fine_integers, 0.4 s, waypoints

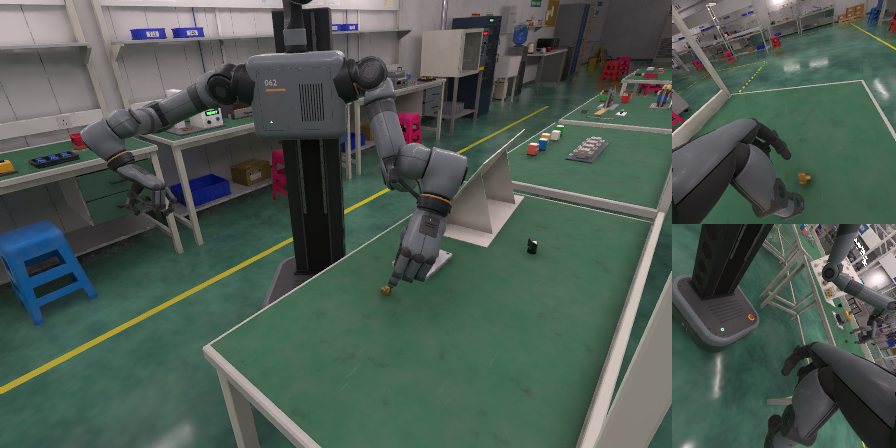R 399 -367 761, 24 -11 -96, -16 98 -15, 36, tips 17 10 114, 27 82 115, 6 44 74, -13 40 67. L 633 274 739, -12 -32 -94, -99 10 9, 32, tips 17 -10 124, 26 -72 125, 6 -44 75, -13 -40 67. Base. Camera 1240 224 1163, -88 -10 -46, -9 100 -5
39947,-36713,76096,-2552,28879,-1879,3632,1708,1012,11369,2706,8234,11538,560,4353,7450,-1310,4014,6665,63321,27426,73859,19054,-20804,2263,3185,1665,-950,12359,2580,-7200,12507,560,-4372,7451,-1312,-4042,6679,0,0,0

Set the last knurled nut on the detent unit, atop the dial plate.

39930,-36715,76103,-2552,28879,-1881,3593,1723,1061,11394,2688,8204,11508,560,4354,7460,-1311,4013,6675,63242,28226,72615,18251,-19319,3359,1611,1682,-2455,12371,2580,-6800,12506,560,-4383,7434,-1323,-4062,6635,-3,0,-4
